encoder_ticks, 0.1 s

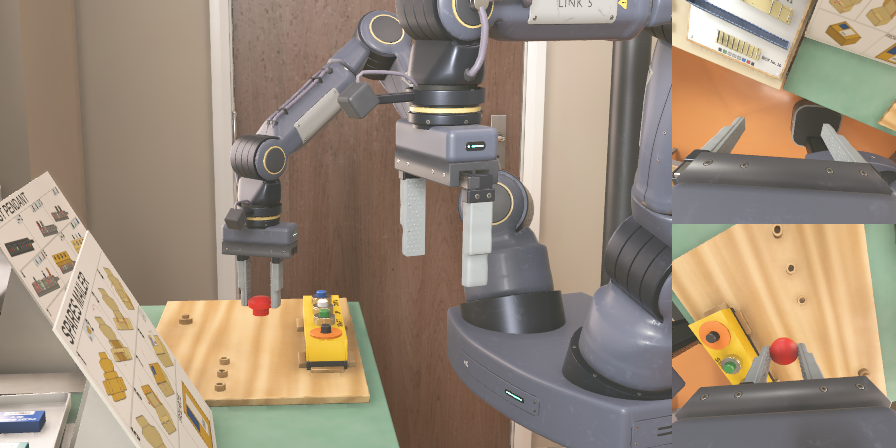R joints 37 27 37 107 -44 58 -31, 430 -287 101, 1 0 -100, 81 -58 1, 38. L joints 6 14 -2 74 -19 90 -9, 449 369 317, 0 0 -100, 0 -100 0, 110. Torso joints 486. Base. Camera 841 1131 523, -35 -92 -20, -93 36 0
2466,2354,2469,3266,1551,2708,1693,38,2117,2203,2022,2886,1829,3070,1949,110,486,0,0,2048

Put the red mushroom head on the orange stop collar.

2494,2346,2531,3297,1539,2727,1468,29,2117,2203,2022,2886,1829,3070,1949,110,486,0,0,2048
